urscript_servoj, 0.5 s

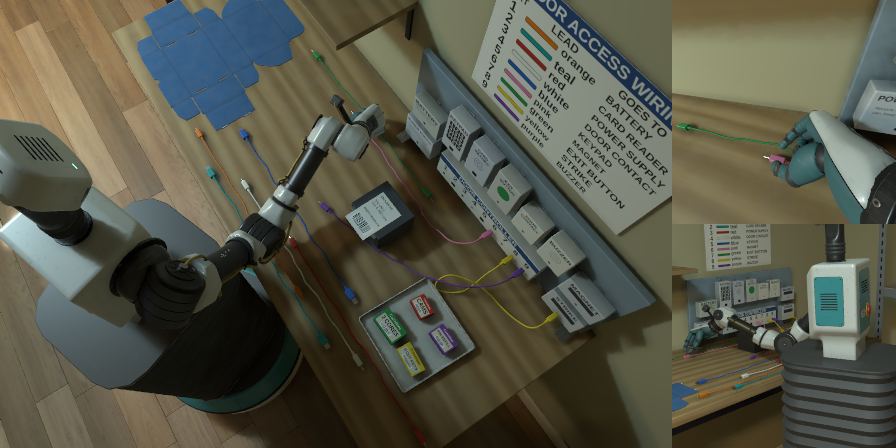R joints 38 -6 78 10 -63 36, 685 -107 35, 23 60 -77, 93 -36 0, 10, tips 15 29 124, 15 65 126, 6 43 74, -10 40 66, -21 40 59. Torso joints 316. Base. Camera 68 -573 1216, 26 25 -93, 61 -79 -5
servoj([0.6681, -0.1072, 1.3555, 0.1823, -1.0951, 0.6196])
rq_move(229)
set_thumb([0.015, 0.029, 0.124])
set_index([0.015, 0.065, 0.126])
set_middle([0.006, 0.043, 0.074])
set_ring([-0.010, 0.040, 0.066])
set_little([-0.021, 0.040, 0.059])
set_torso([0.316])
set_base([0.000, 0.000, 0.0000])

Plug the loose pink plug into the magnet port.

servoj([0.6550, -0.1094, 1.3081, 0.1858, -1.0349, 0.6060])
set_middle([0.006, 0.043, 0.073])
set_base([0.000, 0.000, 0.0002])
